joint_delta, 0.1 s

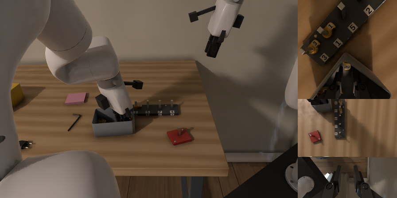R joints -63 -35 45 131 40 75 -88, 450 -330 1019, 15 21 -97, 81 -59 0, 28. L joints 23 25 12 110 4 39 -52, 524 -8 831, 3 -18 -98, -99 -14 0, 20. Camera -65 244 1278, 73 -45 -51, -55 -83 -5

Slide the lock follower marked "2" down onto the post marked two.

L500501500500500499500490
